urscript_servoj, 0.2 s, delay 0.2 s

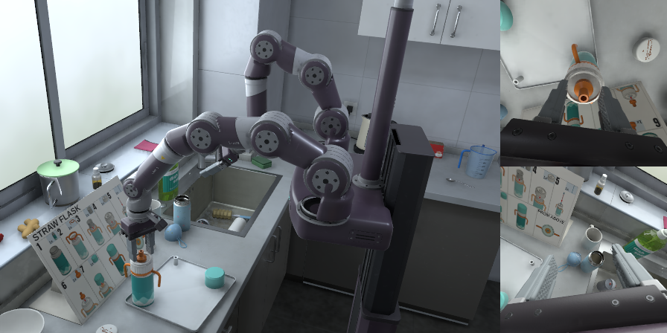R joints 1 25 32 129 2 -57 149, 465 -200 341, 79 -4 -62, 28 -87 41, 81. L joints -6 64 21 55 0 40 -30, 562 134 186, 0 0 -100, 59 81 0, 46. Torso joints 946. Base. Camera 104 1162 995, 13 -90 -42, -98 -18 6
servoj([0.0102, 0.4293, 0.5570, 2.2484, 0.0338, -1.0028, 2.5970]) # right
rq_move(34) # right
servoj([-0.1093, 1.1197, 0.3732, 0.9560, -0.0005, 0.6941, -0.5179]) # left
rq_move(129) # left
set_torso([0.946])
set_base([0.000, 0.000, 0.0000])

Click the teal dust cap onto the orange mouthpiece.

servoj([0.0107, 0.4299, 0.5577, 2.2483, 0.0333, -1.0042, 2.5972]) # right
servoj([-0.1126, 1.0955, 0.3806, 0.9757, -0.0005, 0.6915, -0.5145]) # left
rq_move(92) # left
set_base([0.000, 0.000, 0.0002])
